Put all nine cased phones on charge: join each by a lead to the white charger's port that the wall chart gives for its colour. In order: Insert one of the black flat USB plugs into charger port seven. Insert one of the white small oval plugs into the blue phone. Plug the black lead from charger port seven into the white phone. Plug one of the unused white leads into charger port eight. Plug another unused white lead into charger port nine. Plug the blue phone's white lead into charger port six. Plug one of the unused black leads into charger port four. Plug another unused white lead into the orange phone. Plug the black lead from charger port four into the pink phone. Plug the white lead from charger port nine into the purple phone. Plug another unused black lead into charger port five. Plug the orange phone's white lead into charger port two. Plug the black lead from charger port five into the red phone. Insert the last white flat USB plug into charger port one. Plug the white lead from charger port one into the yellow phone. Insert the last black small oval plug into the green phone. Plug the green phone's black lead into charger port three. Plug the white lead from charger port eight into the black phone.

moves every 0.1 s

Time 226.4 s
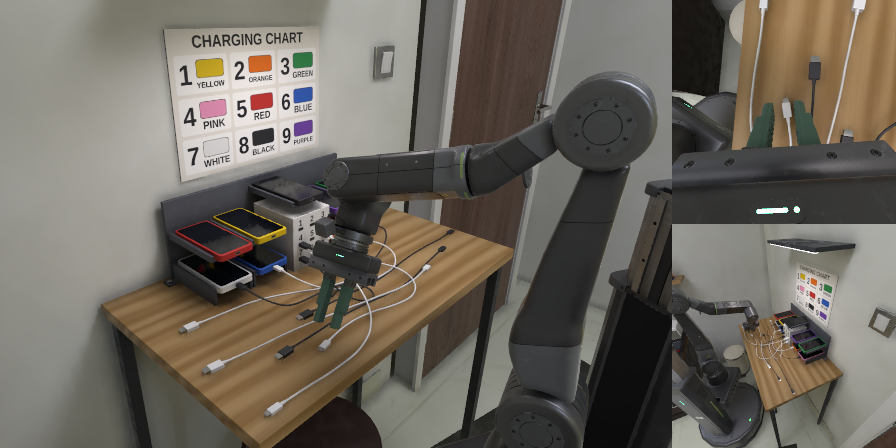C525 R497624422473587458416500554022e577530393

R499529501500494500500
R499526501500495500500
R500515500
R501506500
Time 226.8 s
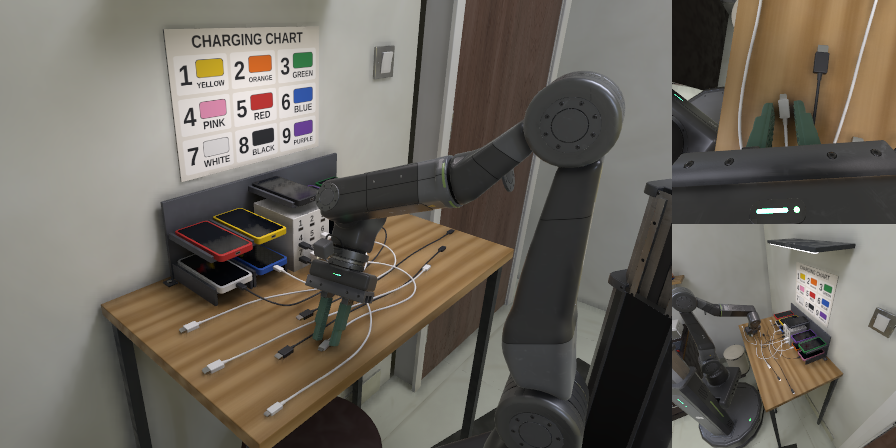C525 R497633423476586456413500549022e570531398

hold
hold
R500500499501500499478
hold
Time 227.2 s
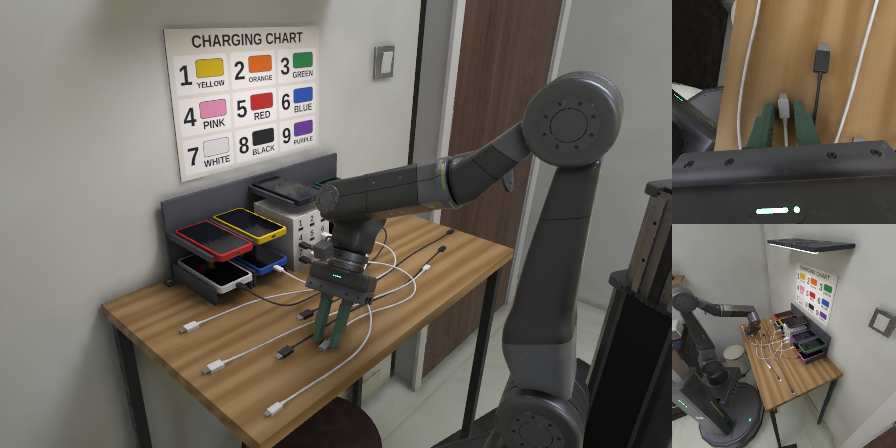C525 R497634423476587457413500549022e570531398

R500500499500500500500
hold
hold
hold
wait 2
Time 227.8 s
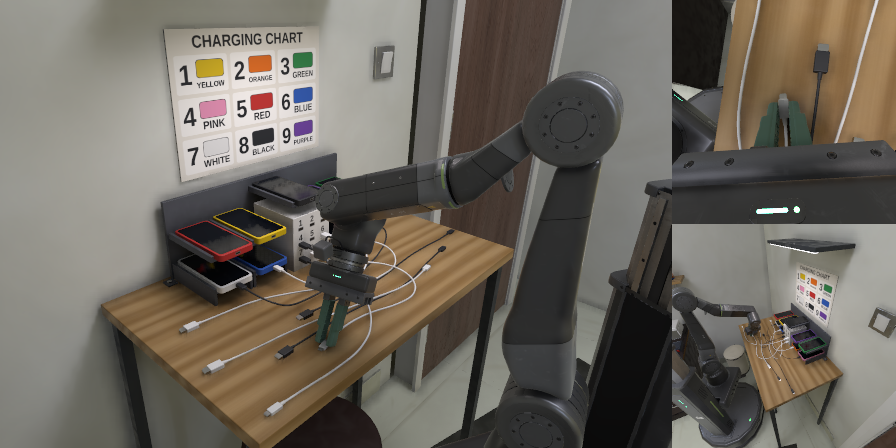C525 R497634423476587457413500549011e570531398

R502485504500506500500
R504470510500513500500
R505468516500517500500
R504474520500518500500
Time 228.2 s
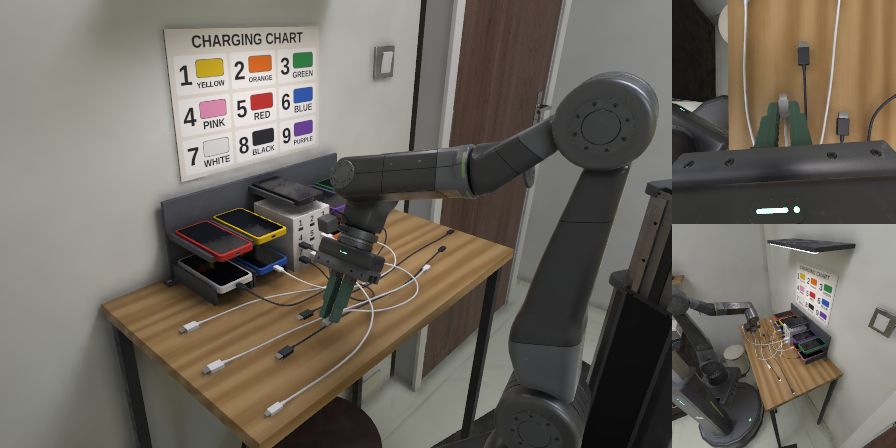C525 R498623428468587462424500565011e577530394

R503478524500518500500
R504480526500519500500
R504482528500519500500
R504483529501519500500
